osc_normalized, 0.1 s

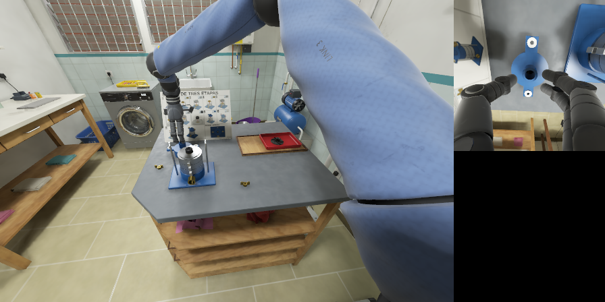R 859 80 108, 0 0 -100, -100 8 0, 47, tips 0 -35 177, 15 34 178, -15 34 178. Base. Head -12 36. Camera 143 -19 507, 79 -16 -59, -20 -98 0

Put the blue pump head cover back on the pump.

[-0.001, -0.002, -0.026, 0.000, 0.000, 0.000, 0.38, 0.000, 0.000, 0.000, 0.000, 0.000, 0.000, 0.000, 0.000, 0.000, 0.000, 0.000, 0.000, 0.000, 0.000]
